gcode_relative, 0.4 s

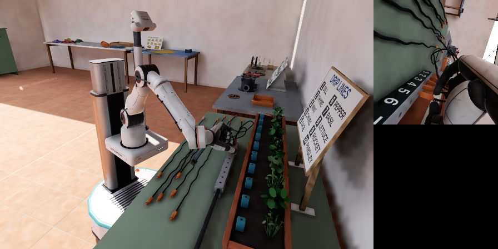R 675 152 878, 55 69 -46, -78 63 0, 6, tips 24 47 154, 28 85 157, 9 63 98, -14 57 87, -31 56 78. Base. Camera 1108 -687 1420, -60 68 -43, 74 67 3

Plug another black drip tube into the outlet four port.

G91 G1 X0.0 Y0.0 Z0.0 A0.0 B0.0 C0.0 S0.1
M100 (thumb) -0.1 3.8 1.0
M100 (index) -1.8 -4.2 0.1
M100 (middle) -0.1 -1.2 3.7
M100 (ring) 0.3 -0.3 5.5
M100 (little) 0.3 -0.6 6.0
